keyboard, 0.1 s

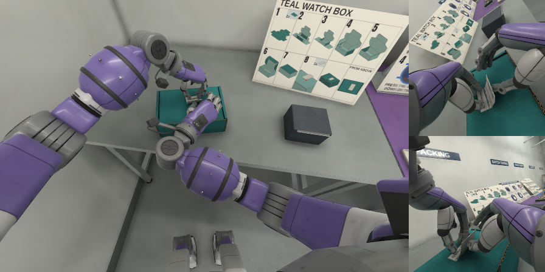R -9 421 375, -2 47 88, 86 -44 26, 37, tips 15 21 124, 21 73 125, 4 72 125, -12 73 121. L -38 440 419, -7 99 9, -94 -4 -34, 18, tips 15 -30 124, 23 -64 125, 6 -63 125, -10 -40 66. Base. Head -6 60. Camera 1388, 0 87 50, 100 0 0

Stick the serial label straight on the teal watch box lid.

R> d1 q1 l2 L> a2 r1 w1
